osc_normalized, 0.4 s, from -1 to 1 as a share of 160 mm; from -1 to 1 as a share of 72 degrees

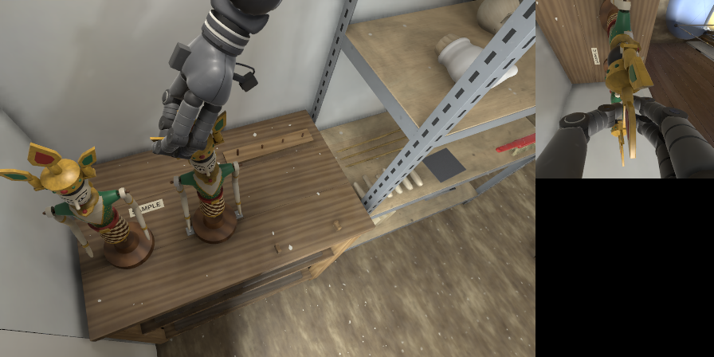R 856 -16 383, -9 58 -81, -98 8 17, 2, tips 0 -13 177, 15 11 178, -15 11 178. Base. Camera 531 5 801, 41 -29 -87, -44 -89 9

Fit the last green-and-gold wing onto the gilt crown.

[-0.001, -0.003, 0.017, 0.014, -0.005, -0.007, 1.00, 0.000, 0.000, 0.000, 0.000, 0.000, 0.000, 0.000, 0.000, 0.000, 0.000, 0.000, 0.000]
